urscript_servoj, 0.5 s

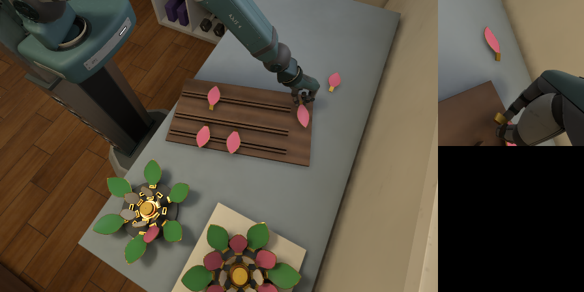R joints -19 66 72 1 -19, 731 241 47, 15 -15 -98, 83 56 4, 1, tips 15 36 124, 16 60 125, 6 44 67. Torso joints 686. Base. Camera 701 -266 710, -21 32 -92, 89 46 -4
servoj([-0.3390, 1.1598, 1.2603, 0.0102, -0.3243])
rq_move(253)
set_thumb([0.015, 0.036, 0.124])
set_index([0.016, 0.060, 0.125])
set_middle([0.006, 0.044, 0.067])
set_torso([0.686])
set_base([0.000, 0.000, 0.0000])

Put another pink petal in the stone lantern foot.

servoj([-0.3393, 1.1437, 1.2682, 0.0187, -0.3241])
rq_move(254)
set_thumb([0.015, 0.041, 0.123])
set_index([0.016, 0.055, 0.124])
set_middle([0.006, 0.044, 0.066])
set_base([0.000, 0.000, -0.0001])
